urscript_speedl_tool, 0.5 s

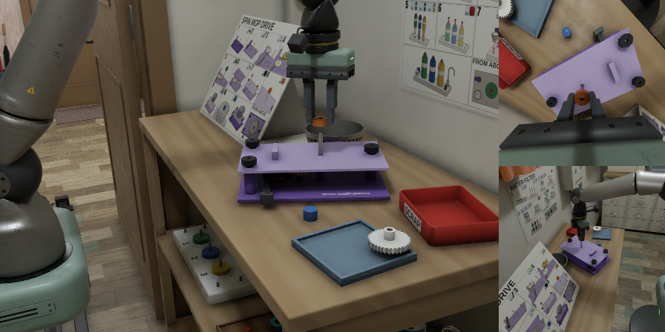R 116 276 964, 0 100 0, -90 0 44, 27. Base. Camera 1214, -2 35 93, 100 5 0

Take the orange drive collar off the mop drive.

speedl(in_tool([0.101, -0.114, 0.043, 0.00, 0.00, 0.00]), a=5)
rq_move(255)
set_base([0.000, 0.000, 0.000])
